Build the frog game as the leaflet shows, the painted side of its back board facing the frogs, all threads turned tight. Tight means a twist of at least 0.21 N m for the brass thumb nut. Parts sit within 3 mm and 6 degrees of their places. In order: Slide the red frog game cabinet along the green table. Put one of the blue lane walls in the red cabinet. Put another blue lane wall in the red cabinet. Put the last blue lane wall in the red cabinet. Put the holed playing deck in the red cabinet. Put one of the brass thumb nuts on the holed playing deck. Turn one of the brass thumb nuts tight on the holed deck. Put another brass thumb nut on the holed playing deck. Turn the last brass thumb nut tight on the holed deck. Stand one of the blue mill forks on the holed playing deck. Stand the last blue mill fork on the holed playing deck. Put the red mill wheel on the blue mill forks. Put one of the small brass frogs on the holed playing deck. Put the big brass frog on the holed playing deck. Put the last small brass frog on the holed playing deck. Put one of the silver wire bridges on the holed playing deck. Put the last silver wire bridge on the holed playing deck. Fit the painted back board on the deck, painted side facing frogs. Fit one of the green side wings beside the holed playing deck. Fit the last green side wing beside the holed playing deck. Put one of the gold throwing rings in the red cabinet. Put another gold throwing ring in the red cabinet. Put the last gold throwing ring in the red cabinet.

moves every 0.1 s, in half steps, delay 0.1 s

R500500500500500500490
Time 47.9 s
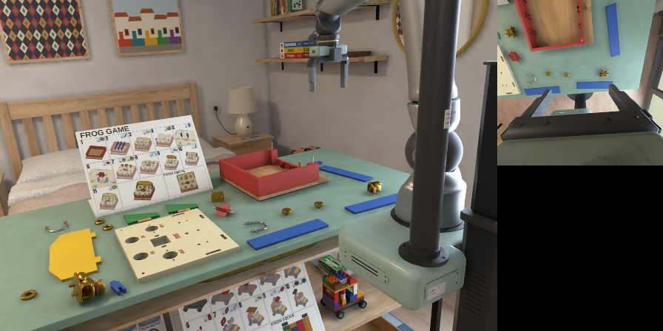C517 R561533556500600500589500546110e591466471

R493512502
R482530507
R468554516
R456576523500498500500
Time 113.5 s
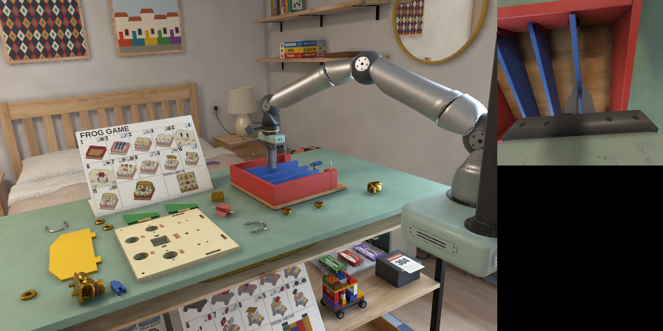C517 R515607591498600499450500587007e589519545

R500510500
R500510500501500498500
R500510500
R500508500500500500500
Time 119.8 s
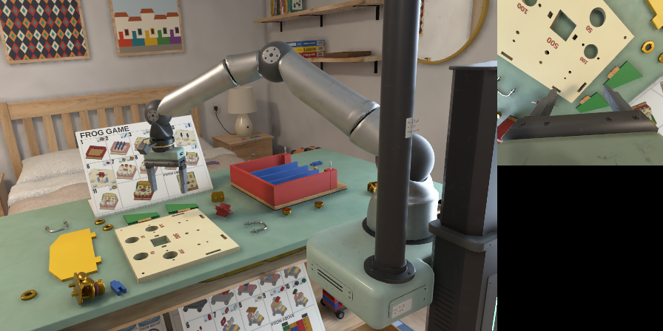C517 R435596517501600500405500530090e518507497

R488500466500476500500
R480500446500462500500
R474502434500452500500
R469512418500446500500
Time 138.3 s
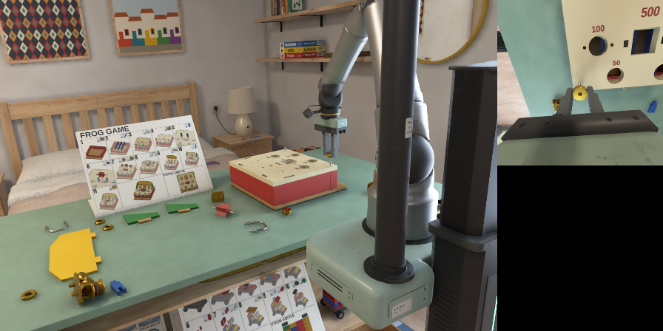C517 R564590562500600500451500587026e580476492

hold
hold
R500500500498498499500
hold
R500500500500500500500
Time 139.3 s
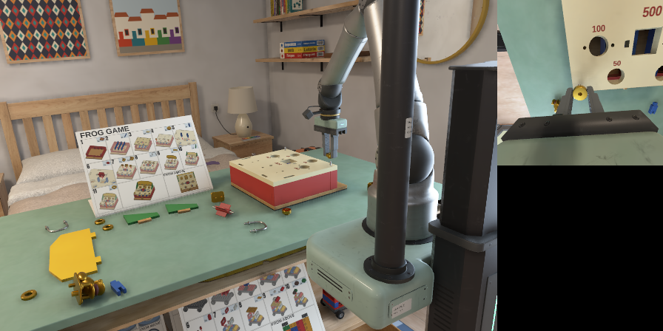C517 R564590562500600500450500587026e580476492

R503510500
R501510498
R500510500
R500512500
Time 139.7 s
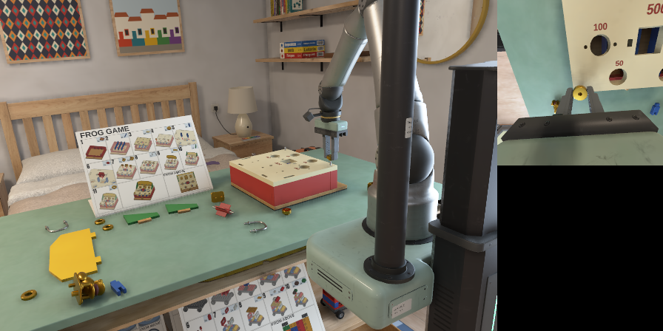C517 R564593562500600500450500587026e580477493

R500512500
R500512500
R500512500
R500508500
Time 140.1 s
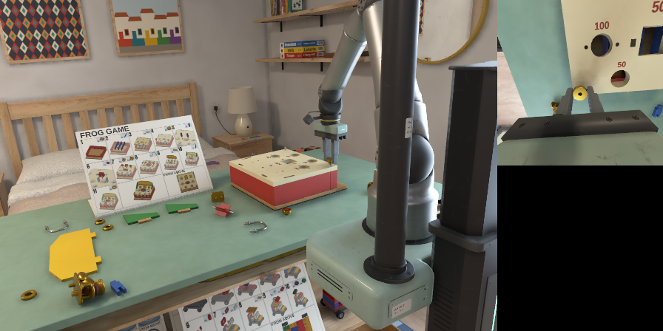C517 R564595562500600500450500587026e580478495

R502504501
R502500501
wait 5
R502500501500544500500
R502500501500586500500
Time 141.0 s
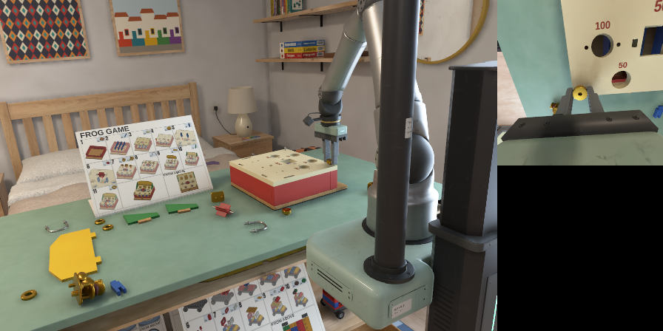C517 R564596562500600500454500589026e579478495

R502500501500600500500
R502502501500600500500
R502502501500600500500
R502502501500602500500
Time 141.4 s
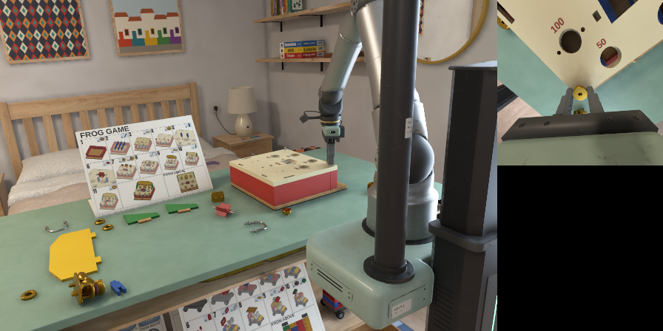C517 R564596562500600500528500596026e574477494

R502502501500602500500
R502502501500600500500
R502502501500600500500
R502502501500602500500
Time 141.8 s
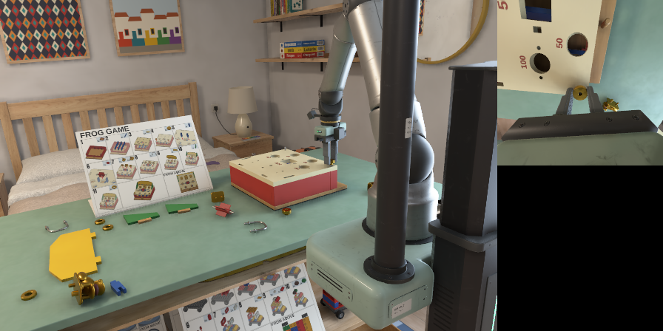C517 R564596562500600500587500549026e568478493

R502502501500602500500
R500502500500600500500
R500502500500600500500
R500502500500600500500
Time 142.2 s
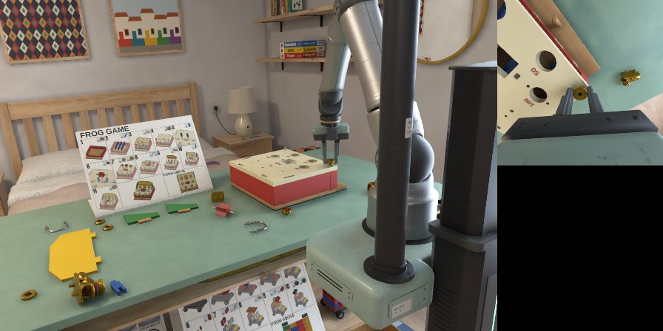C517 R564596562500600500597500475026e563478493

R500502500500600500500
R500502500500600500500
R500502500500600500500
R500502500500600500500
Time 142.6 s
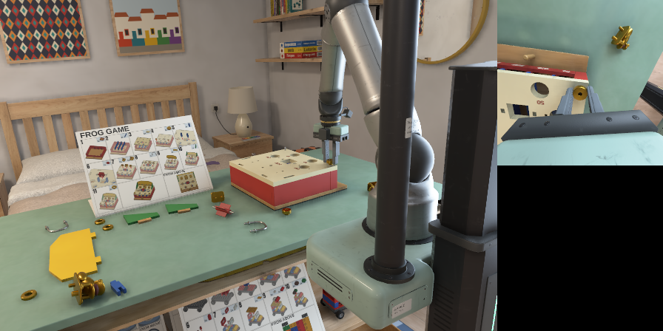C517 R564596562500600500552500414026e557479492

R500502500500600500500
R500502500500600500500
R500502500500600500500
R500502500500600500500
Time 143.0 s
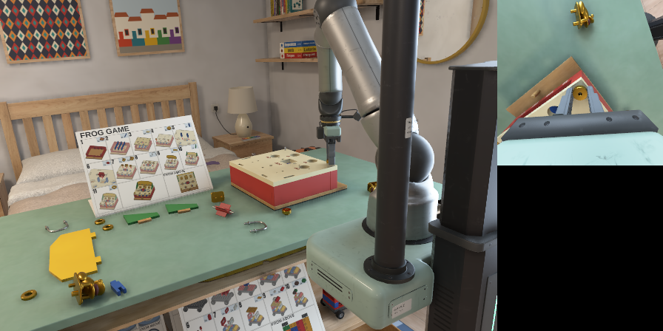C517 R564596562500600500477500403026e550481492

R500502500500600500500e458516499
R500502500500594500500
R500502503500556500500
R500502503500518500500
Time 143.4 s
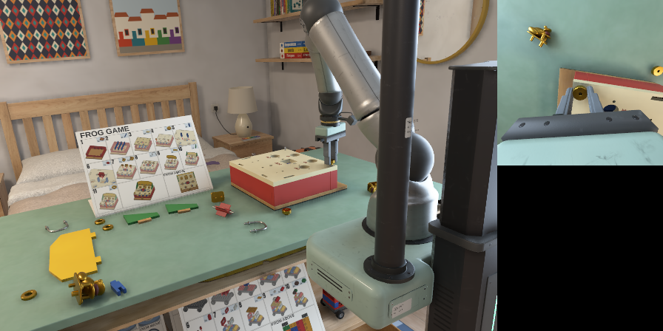C517 R564596562500600500419500441026e543484492

hold
hold
R500500500500500500500
hold
hold
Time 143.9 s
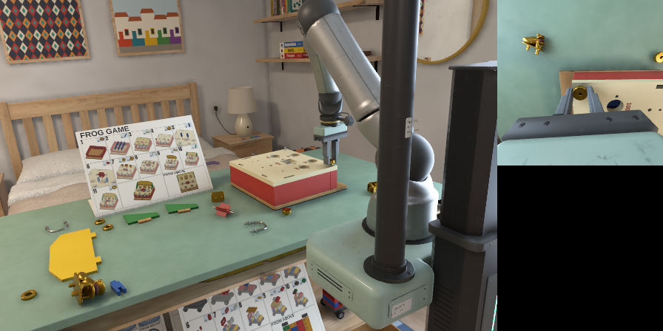C517 R564596562500600500417500444026e543484491

hold
R500500500500498500510
hold
R500500500500500500500
hold
R500500500500482500500
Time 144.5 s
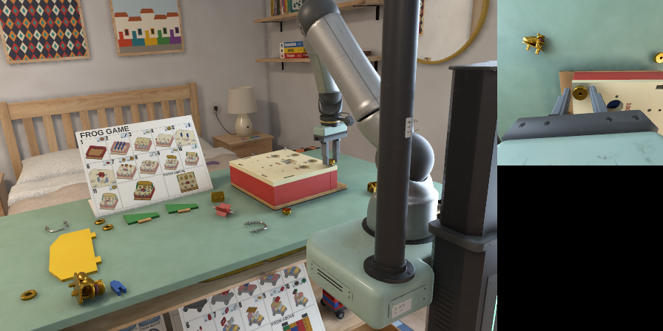C517 R564596562500600500417500444036e543484491

R502502501500440500500
R502502501500408500500
R500500500500396500500
R500500500500394500500
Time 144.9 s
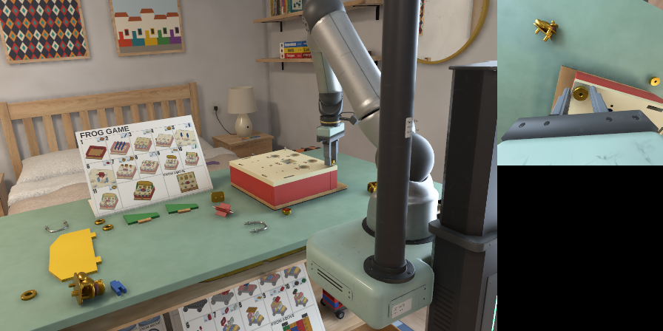C517 R564596562500600500455500411036e549482492

R500500500500394500500
R499500502500396500500
R500500500500396500500
R500500500499394502500
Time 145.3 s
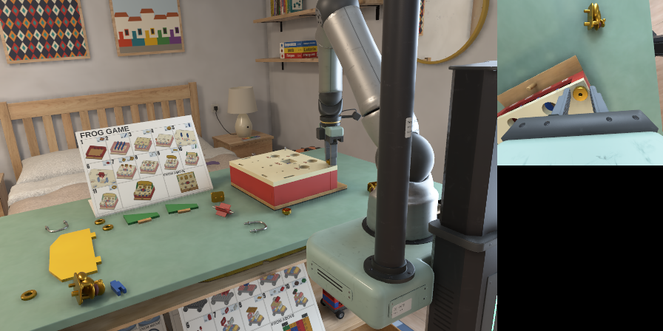C517 R564596562500600500534500406036e557479492

R500500500499394502500
R500500500500394500500
R498498499500394500500
R500500500500394500500
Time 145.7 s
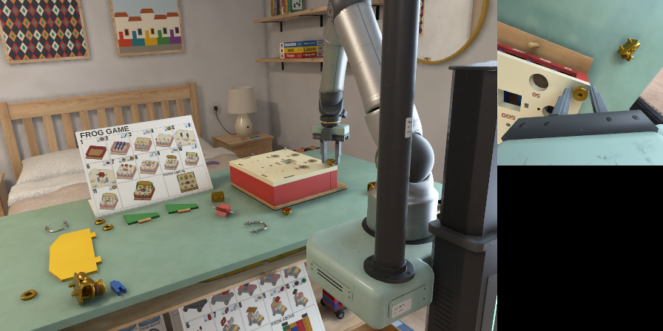C517 R564596562500600500592500461036e564478493

R500500500500394500500
R500500500500396500500
R500500500500396500500
R500500500500394500500
